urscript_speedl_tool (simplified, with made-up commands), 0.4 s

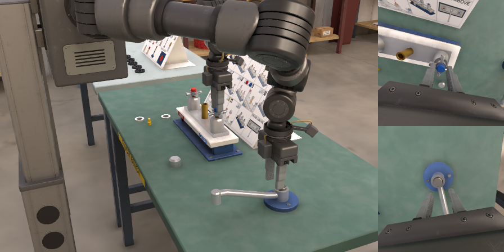R 203 569 899, 0 100 0, 35 0 -94, 37. L 77 492 1214, 0 100 0, 36 0 -93, 27. Base. Camera 1505, -1 42 91, 100 2 0

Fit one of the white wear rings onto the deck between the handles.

right: speedl(in_tool([0.000, 0.000, 0.000, 0.00, 0.00, 0.00]), a=5)
right: rq_move(169)
left: speedl(in_tool([-0.013, -0.059, -0.056, 0.00, 0.00, 0.00]), a=5)
left: rq_move(125)
set_base([0.000, 0.000, 0.000])
